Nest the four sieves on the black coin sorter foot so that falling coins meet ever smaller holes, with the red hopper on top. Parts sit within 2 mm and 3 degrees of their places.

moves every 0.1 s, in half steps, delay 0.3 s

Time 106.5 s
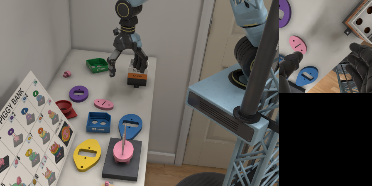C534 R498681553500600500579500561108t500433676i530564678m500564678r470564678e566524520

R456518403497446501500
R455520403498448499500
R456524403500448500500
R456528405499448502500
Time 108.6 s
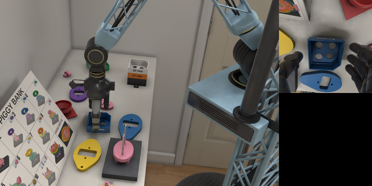C534 R475703504500600500497500600108t500433676i530564678m500564678r470564678e543540506

R502502501t500507500i500489500m500489500r500489500
Rt500505500i500495500m500495500r500495500
R500500500t500498500i500499500m500499500r500499500
Rt500507500i500496500m500496500r500496500
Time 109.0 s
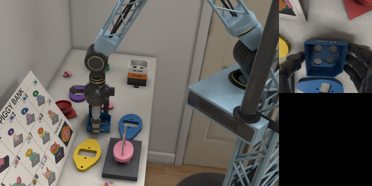C534 R475708504500600500498500600092t500442676i530557678m500557678r470557678e540543506

Rt500516499i500492499m500492499r500492499
Rt500520498i500490499m500490499r500490499
Rt500523498i500486499m500486499r500487499
Rt500523498m500486499r500486499
Ri500486499
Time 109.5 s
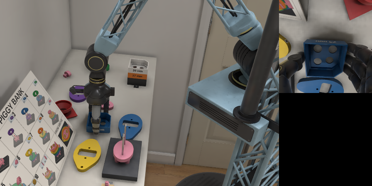C534 R475708504500600500498500600087t500443676i530553678m500553678r470553678e540543506

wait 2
R501482503
R504462508
R513442528
R523434555500502500500
R531436577
R538446588501504498500
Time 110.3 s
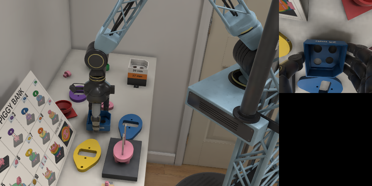C534 R476703505500600500497500600086t500443676i530553678m500553678r470553678e544539507

R541456592
R541460593501504498500
R542464596
R543468599500504500500
